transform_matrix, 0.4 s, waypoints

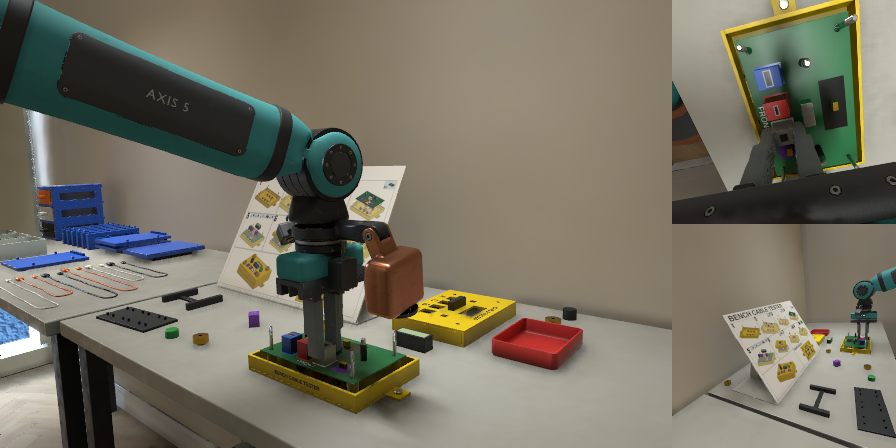R 512 -11 52, 1 0 -100, 98 17 1, 21. Camera 160 -493 281, 61 78 -13, 79 -62 -3
matrix: -0.174 0.985 0.006 0.512 0.985 0.174 0.003 -0.011 0.002 0.006 -1.000 0.052; gripper: 0.021

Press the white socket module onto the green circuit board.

matrix: -0.174 0.985 0.005 0.512 0.985 0.174 0.003 -0.010 0.002 0.005 -1.000 0.052; gripper: 0.036
